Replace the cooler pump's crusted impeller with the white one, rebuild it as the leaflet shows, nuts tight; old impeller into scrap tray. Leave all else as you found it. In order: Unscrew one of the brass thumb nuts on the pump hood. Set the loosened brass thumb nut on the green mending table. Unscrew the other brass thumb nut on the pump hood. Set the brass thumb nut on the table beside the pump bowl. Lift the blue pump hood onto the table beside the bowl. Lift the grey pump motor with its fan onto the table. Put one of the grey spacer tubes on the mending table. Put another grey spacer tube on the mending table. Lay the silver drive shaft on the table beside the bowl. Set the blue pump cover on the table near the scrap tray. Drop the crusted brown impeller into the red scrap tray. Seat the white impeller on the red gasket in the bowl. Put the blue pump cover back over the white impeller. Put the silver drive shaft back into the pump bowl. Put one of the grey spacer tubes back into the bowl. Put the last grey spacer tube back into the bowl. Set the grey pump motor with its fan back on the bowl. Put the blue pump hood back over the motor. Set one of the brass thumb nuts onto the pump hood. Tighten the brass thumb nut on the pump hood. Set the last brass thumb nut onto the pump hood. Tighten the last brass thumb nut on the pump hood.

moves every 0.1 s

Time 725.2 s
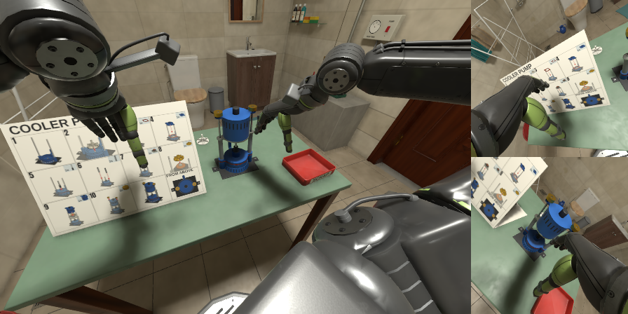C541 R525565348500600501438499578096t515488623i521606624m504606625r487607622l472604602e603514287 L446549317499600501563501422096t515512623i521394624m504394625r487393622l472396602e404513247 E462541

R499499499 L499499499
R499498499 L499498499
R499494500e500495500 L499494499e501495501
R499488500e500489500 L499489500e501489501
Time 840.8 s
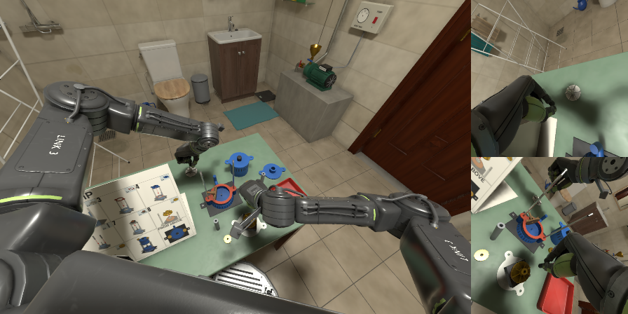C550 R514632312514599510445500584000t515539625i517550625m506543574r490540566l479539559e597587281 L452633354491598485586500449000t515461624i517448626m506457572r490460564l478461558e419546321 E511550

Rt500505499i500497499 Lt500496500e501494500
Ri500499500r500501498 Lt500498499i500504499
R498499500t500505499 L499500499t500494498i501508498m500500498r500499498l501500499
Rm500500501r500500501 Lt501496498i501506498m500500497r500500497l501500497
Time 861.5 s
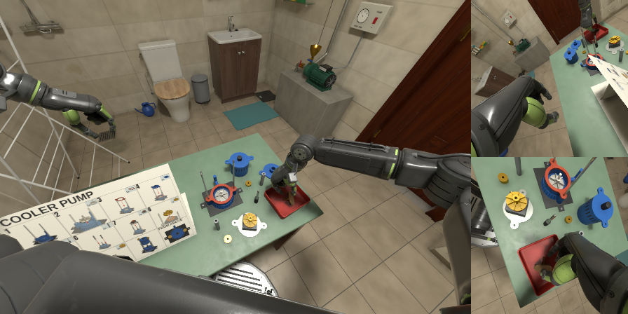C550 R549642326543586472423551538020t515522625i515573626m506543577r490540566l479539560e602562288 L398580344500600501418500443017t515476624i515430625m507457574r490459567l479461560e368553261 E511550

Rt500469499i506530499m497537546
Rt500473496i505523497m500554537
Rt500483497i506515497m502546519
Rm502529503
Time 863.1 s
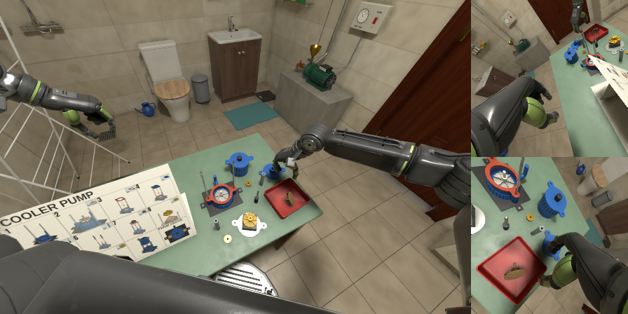C550 R550636346527595484436530571056t515512624i524583626m506584625r490540566l479539560e605560286 L398580344500600501418500443017t515476624i515430625m507457574r490459567l479461560e368554261 E511550

R492512528512514504500t500501500i500499500m500499500r499500500l500501500
R493515526511514504500t500505500i500498500m500496500r500500499l500500499
R494515526512514504500t500499500i501500500m500498500r500500501l500500501
R494517526512514504500i500499500m500499500
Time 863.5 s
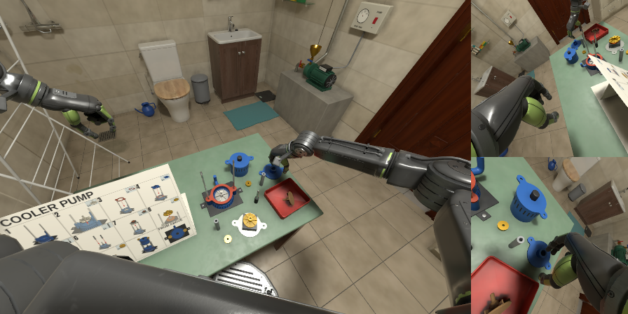C550 R546642359519598495452513587051t515515624i524581626m506581625r490540566l479539560e601566288 L398580344500600501418500443017t515476624i515430625m507457574r490459567l479461560e368554261 E511550

R496517523511513504500i500500499
R497517520511512503500i499500500
R499517513508509502500i500501500
R500516505
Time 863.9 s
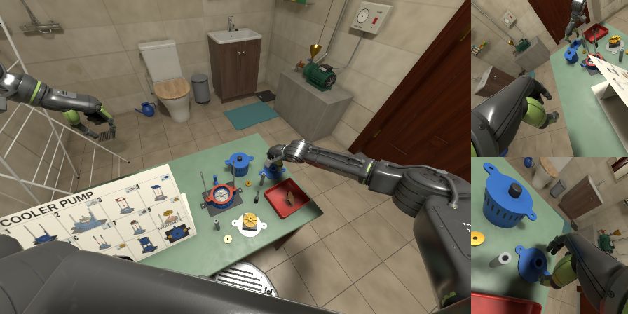C550 R545650366515599505465501594053t515513624i524581625m506581625r490540566l479539560e596574289 L398580344500600501418500443017t515476624i515430625m507457574r490459567l479461560e368554261 E511550

R501510500
R500504498501500500500
hold
hold
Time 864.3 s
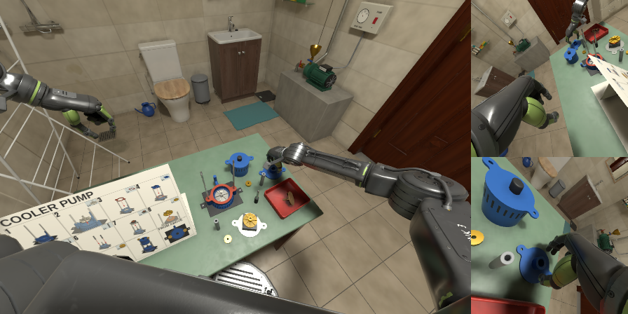C550 R545652367515599505465500594053t515513624i524581625m506581625r490540566l479539560e595576289 L398580344500600501418500443017t515476624i515430625m507457574r490459567l479461560e368554261 E511550

hold
R501499499
hold
R502499499
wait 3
R500506499t500505500i500495500m500495500
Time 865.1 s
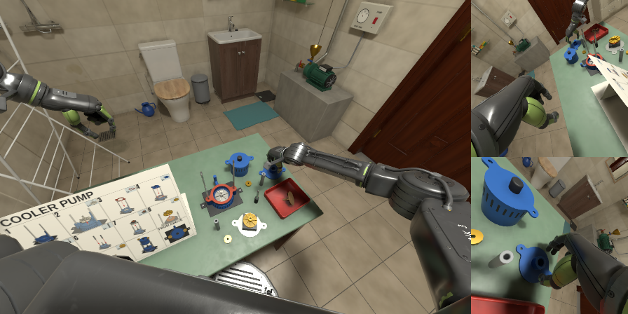C550 R545652367515599505465500594053t515513624i524581625m506581625r490540566l479539560e595576288 L398580344500600501418500443017t515476624i515430625m507457574r490459567l479461560e368554261 E511550

R500513500e494505502
R500517499t500505500i500495500m500495500e493507502
R500515499t500504500i500495500m500495500
R500509499t500504500i500495500m500495500
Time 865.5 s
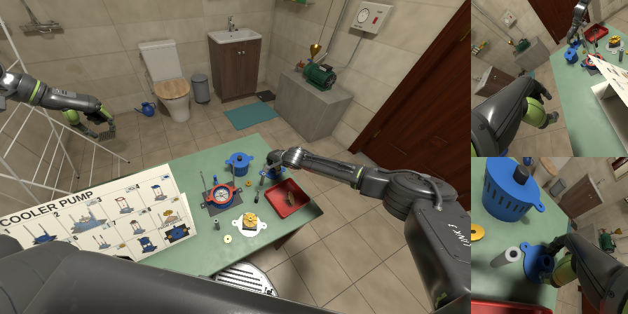C550 R545658367515599505465500594041t515518624i524575625m506575625r490540566l479539560e593579289 L398580344500600501418500443017t515476624i515430625m507457574r490459567l479461560e368553261 E511550

Ri500495500m500495500
R501499499t500504500i500495500m500495500
Rt500504500i500495500m500495500
Rt500504500i500495500m500495500
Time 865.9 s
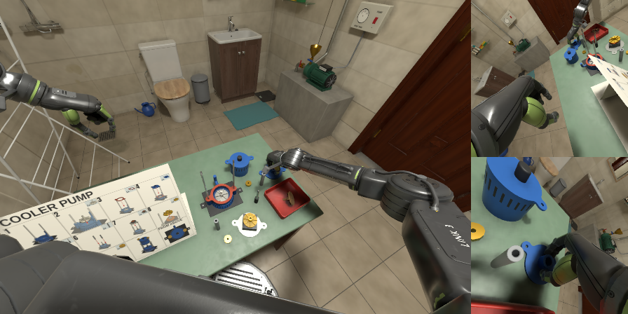C550 R545659367515599505465500594030t515523624i524569625m506568625r490540566l479539560e593579289 L398580344500600501418500443017t515476624i515430625m507457574r490459567l479461560e368553261 E511550

Rt500504500i500495500m500495500
Rt500501500i500499500m500495500
Rt500499500m500495500
Rt500502500i500498500m500499500
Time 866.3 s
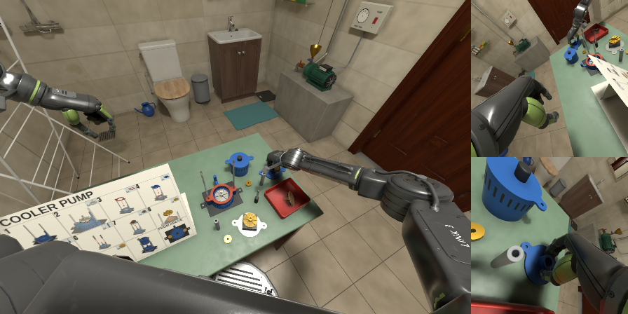C550 R545659367515599506465500594027t515523625i524567626m506563626r490540566l479539560e593579289 L398580344500600501418500443017t515476624i515430625m507457574r490459567l479461560e368553261 E511550

Rt501510498i499495499m500498499r500500499l500500498
Rt501517496i499492498m500496497r500500497l501500497
R500496499t501517496i499492498m500494497
R499487499500499500500t501516496i499491497m500493497r500500497l501501497
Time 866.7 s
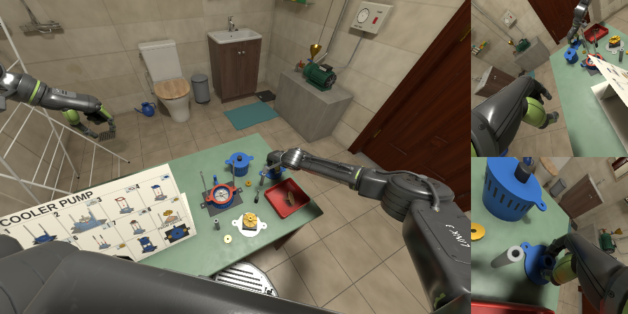C550 R545658367515599505465500594024t515525624i524566626m506563625r490540564l479539557e593579289 L398580344500600501418500443017t515476624i515430625m507457574r490459567l479461560e368553261 E511550

R497476499500498500500t502516496r500500497
R490464498500497500500r500500497l500500498
R483454497500497501500t502517496r500500497l500500498e503476507
R479449497500497500500t502518495i498490497m499493497r500500497l500500498e500474508
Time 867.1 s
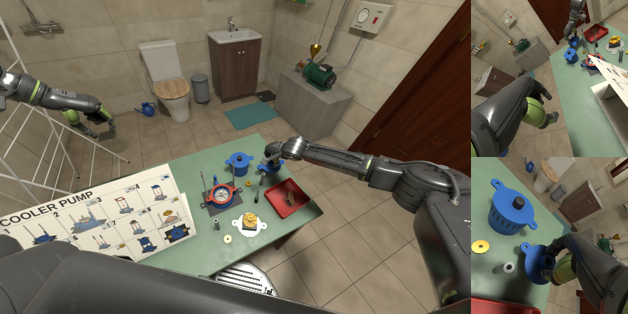C550 R539642366514599506461500592024t515525624i524565625m507563625r490540560l479540554e595572290 L398580344500600501418500443017t515476624i515430625m507457574r490459567l479461560e368553261 E511550

R477449495500496500500l500501498e497474509
R474449493500495500500r500501497l500501498e495474509
R474450492500496500500l500501498e493474509
R472451489500496500500e491475509
